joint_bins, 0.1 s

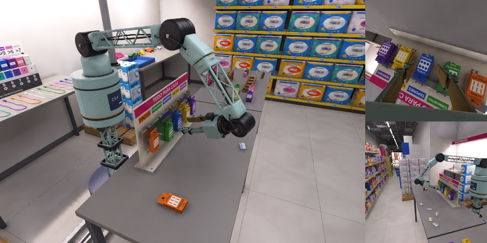R joints 11 78 63 7 107 -11, 688 -89 1000, -88 30 -36, -21 -94 -26, 74. Torso joints 340. Base. Camera 1068 -979 1574, -36 79 -50, 91 41 -1

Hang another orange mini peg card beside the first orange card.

137 124 133 141 117 112 107 128 128 128 128
